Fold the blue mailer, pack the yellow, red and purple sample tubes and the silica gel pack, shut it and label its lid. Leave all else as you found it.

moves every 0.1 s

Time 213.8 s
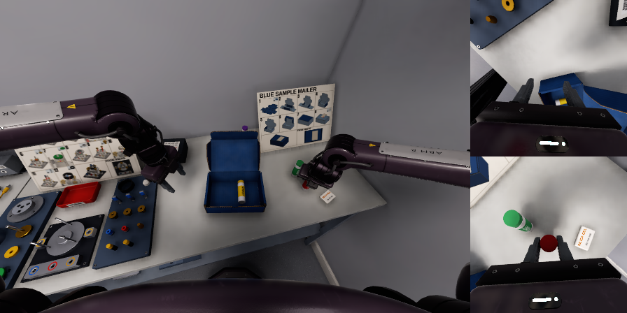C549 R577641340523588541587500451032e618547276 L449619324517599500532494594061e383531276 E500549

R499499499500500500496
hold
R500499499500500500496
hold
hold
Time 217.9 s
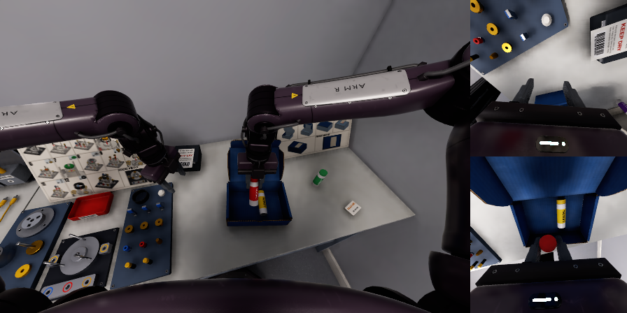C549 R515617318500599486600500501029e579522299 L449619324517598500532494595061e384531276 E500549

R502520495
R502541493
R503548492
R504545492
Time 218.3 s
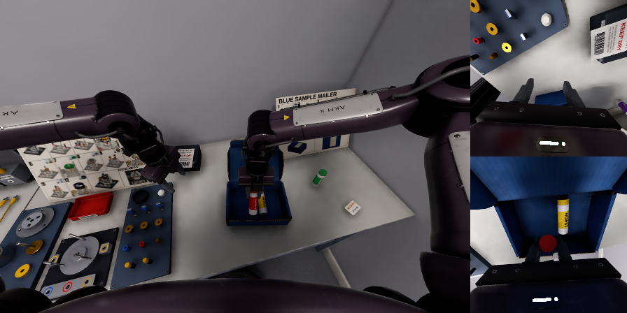C549 R515634316500599486600500501029e579530302 L449620324517598500532494594061e384531276 E500549

R504534496503500500500
R502522503505500501500
R500515510507500501500e494506503
R500514515509500500500e493504503
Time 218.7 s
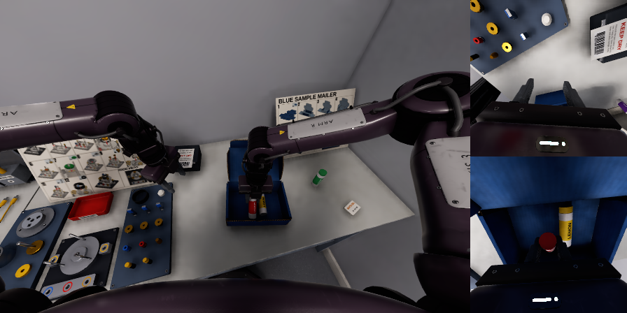C549 R515644319500600494600500501029e577536305 L449619324517598500532494594061e383531276 E500549

R501517516511500500500e495507503
R501519514511500500500e496509503
R501521511512500500500e497510503
R501520508511500500514e497510503
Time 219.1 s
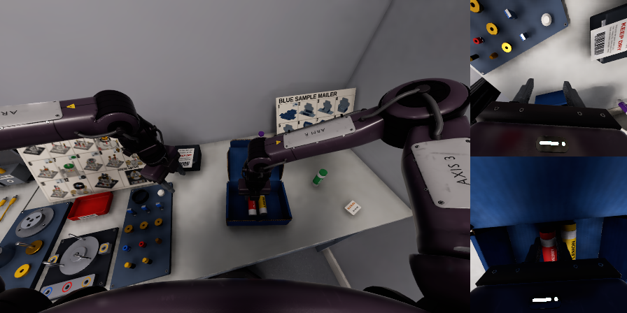C549 R516653325500600510600500501029e575539305 L449619324517598500532494594061e384531276 E500549

R501512504507500500508
hold
hold
hold
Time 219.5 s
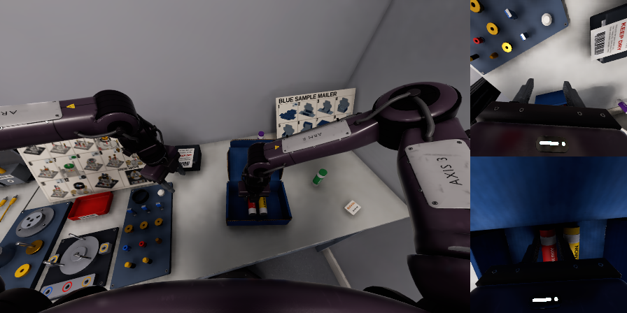C549 R516655326500599514600500501037e574541306 L449619324517598500532494594061e384531276 E500549

hold
R501496499
R501480497
R501461497
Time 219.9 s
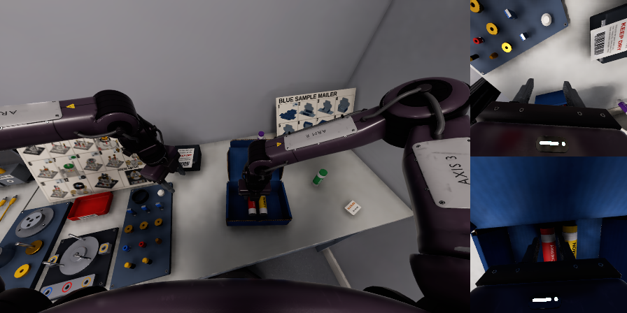C549 R516649325500599514600500501037e576539305 L449619324517598500532494594061e384531276 E500549

R501450496
R502445499500501500500e511468487
R505446512502504500500e508468486
R508448525505507499500e505475488
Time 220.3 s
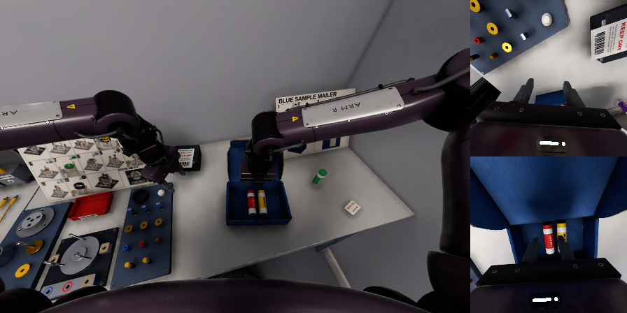C549 R517626329500599517600500497037e580526300 L449619324517598500532494594061e384531276 E500549

R510448531505509498500e502478489
R510449531505509498520e499478489
R510448530506509498500e496477488
R510448529506509498500e490471485
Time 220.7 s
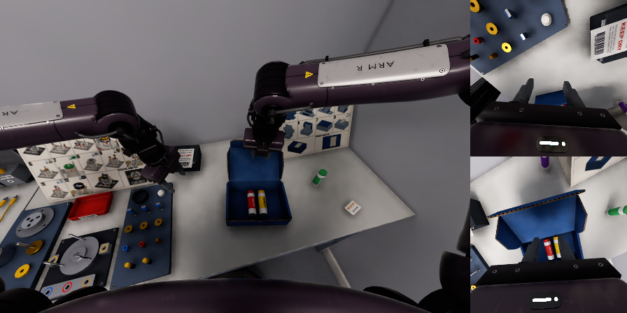C549 R521603343506597525599498483038e581515294 L449619324517598500532494594061e384531276 E500549

R510450533506509498500e486473487
R511456538507510498500e484483494
R512474547507511498500e480495503
R512492554507511498500
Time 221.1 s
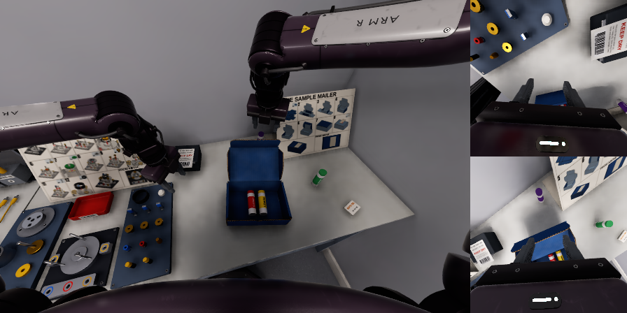C549 R526588362513594533595498468057e574507291 L449619324517598500532494594061e384531277 E500549

R511515553507509498500
R509532547506507499500
R507543541505506499500
R506547537505505499500
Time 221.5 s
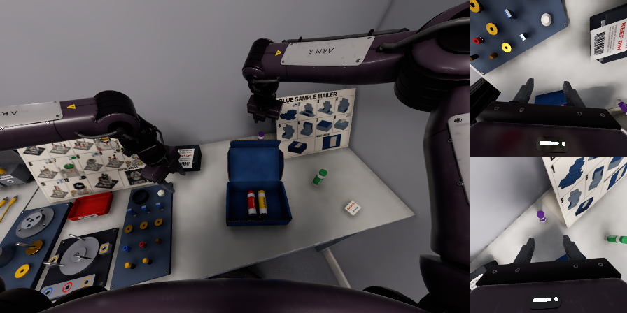C549 R529602382519591537590499457057e564517300 L449620324517598500532494594061e384531276 E500549

R505551533504504499500
R505553531503503499500
R504551530503503499500e478555515
R503547527503503500500e475556511
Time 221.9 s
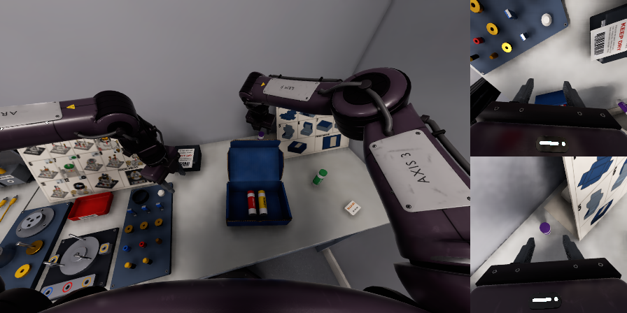C549 R531624397522589540588500452057e554536308 L449620324517598500532494595061e384531276 E500549

R503532516502502500500e480540505
R502513505
hold
hold
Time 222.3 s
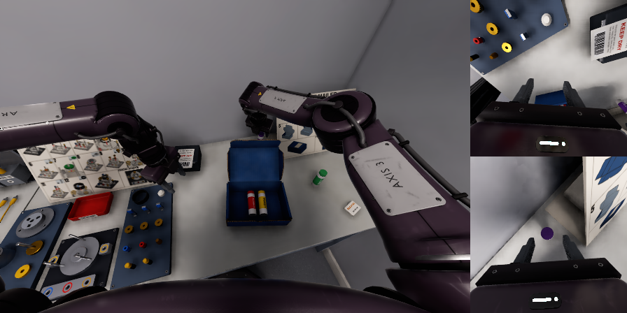C549 R531630400523588541587500451057e550546309 L449620324517598500532494594061e384531276 E500549

hold
hold
hold
hold
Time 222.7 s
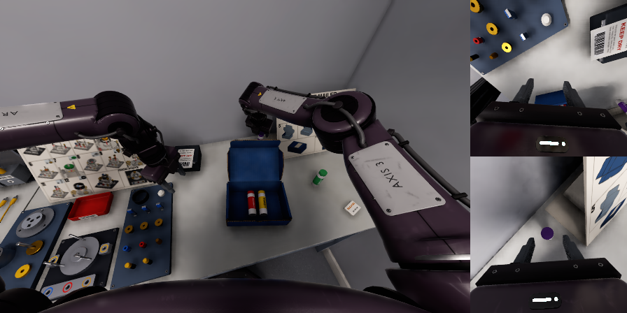C549 R531630400523588541587500451057e550546309 L449620324517598500532494594061e384531276 E500549

hold
R502500497
R502500497
hold
hold
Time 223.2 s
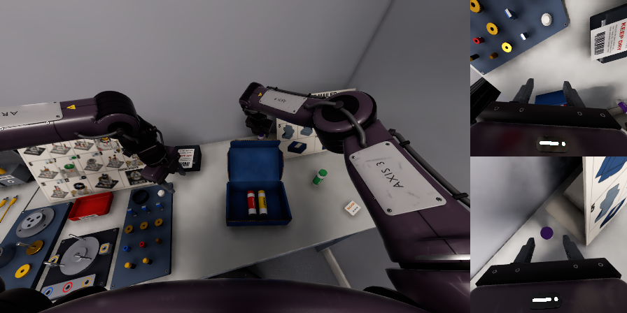C549 R531630400523588541587500451057e550546309 L449620324517598500532494594061e384531276 E500549

R502510503
R503521507
R505526509
R507523509501500500496
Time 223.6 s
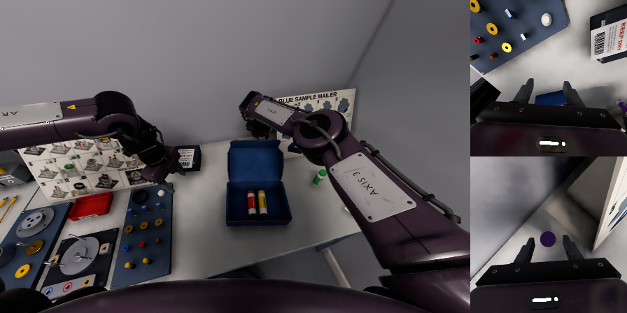C549 R533639404523589540587500451057e544555308 L449620324517598500532494594061e384531276 E500549

R504512504
hold
hold
R503499495500500500496
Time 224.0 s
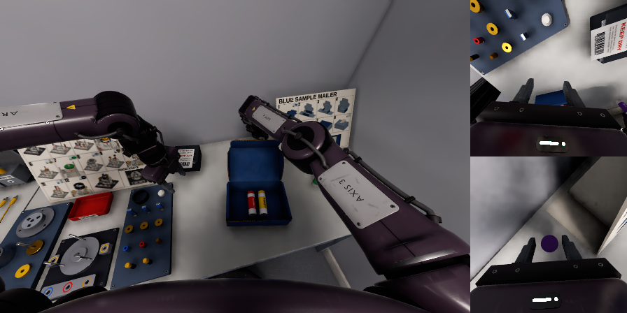C549 R533641406523588541587500451049e539561307 L449620324517598500532494594061e384531276 E500549

hold
R502499496500500500496
hold
R502498495500500500496
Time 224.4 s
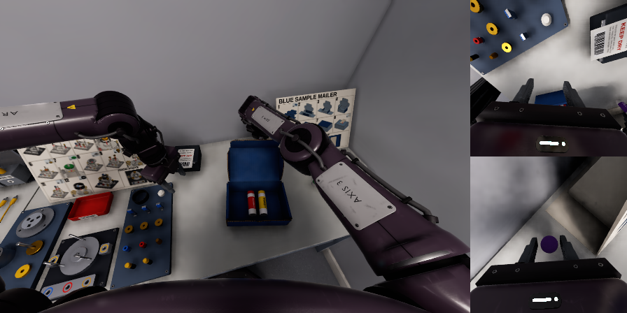C549 R533641406523588541587500451041e538562307 L449620324517598500532494594061e384531276 E500549

R502498495
R502499496501500500496
hold
R502498496500500500496
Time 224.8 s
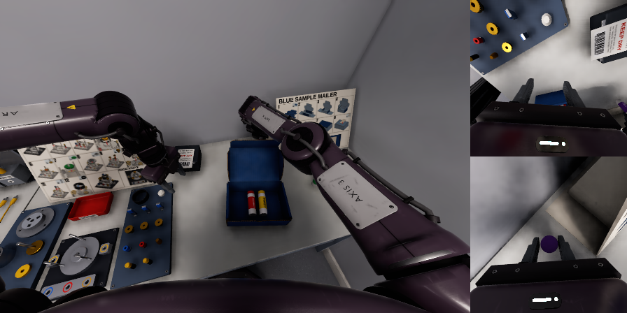C549 R533641406523588541587500451033e539561307 L449620324517598500532494594061e384531276 E500549

R502498495
R502499495500500500496
hold
R502499495500500500496
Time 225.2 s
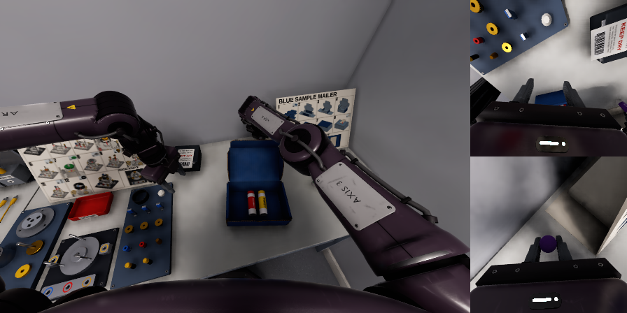C549 R533641406523588541587500451029e538562307 L449620324517598500532494594061e384531276 E500549

hold
R502496495
R502480494500499501500
R501463491500498502500
R498461484499495505500
